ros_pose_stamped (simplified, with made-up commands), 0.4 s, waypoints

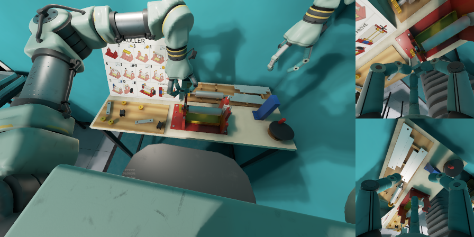R 622 -319 230, 0 0 -100, -100 -5 0, 66, tips 0 -41 147, 36 21 146, -36 20 146. L 458 66 169, 0 -8 -100, 2 -100 8, 18, tips 0 22 133, 11 -9 130, -12 -9 130. Base. Camera 98 11 511, 56 10 -83, 18 -98 0
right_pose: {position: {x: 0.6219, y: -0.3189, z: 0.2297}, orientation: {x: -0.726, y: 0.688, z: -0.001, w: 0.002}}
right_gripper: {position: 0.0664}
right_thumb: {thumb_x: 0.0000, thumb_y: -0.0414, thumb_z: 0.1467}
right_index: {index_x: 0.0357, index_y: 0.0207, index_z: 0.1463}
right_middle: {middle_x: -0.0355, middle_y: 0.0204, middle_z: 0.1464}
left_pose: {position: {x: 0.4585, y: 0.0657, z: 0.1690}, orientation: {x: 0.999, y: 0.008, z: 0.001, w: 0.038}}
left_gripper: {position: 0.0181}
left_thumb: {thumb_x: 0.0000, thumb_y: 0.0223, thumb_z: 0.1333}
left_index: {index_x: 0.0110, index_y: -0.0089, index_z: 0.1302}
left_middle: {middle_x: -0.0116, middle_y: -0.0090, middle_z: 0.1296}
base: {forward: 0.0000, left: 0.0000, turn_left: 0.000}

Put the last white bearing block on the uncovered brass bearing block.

right_pose: {position: {x: 0.6218, y: -0.3189, z: 0.2298}, orientation: {x: -0.726, y: 0.688, z: -0.001, w: 0.002}}
right_gripper: {position: 0.0668}
right_thumb: {thumb_x: 0.0000, thumb_y: -0.0405, thumb_z: 0.1462}
right_index: {index_x: 0.0360, index_y: 0.0209, index_z: 0.1464}
right_middle: {middle_x: -0.0359, middle_y: 0.0205, middle_z: 0.1464}
left_pose: {position: {x: 0.4577, y: 0.0459, z: 0.1647}, orientation: {x: 0.999, y: 0.014, z: 0.001, w: 0.043}}
left_gripper: {position: 0.0030}
left_thumb: {thumb_x: 0.0000, thumb_y: 0.0162, thumb_z: 0.1297}
left_index: {index_x: 0.0105, index_y: -0.0061, index_z: 0.1290}
left_middle: {middle_x: -0.0110, middle_y: -0.0060, middle_z: 0.1288}
base: {forward: 0.0001, left: 0.0000, turn_left: 0.000}
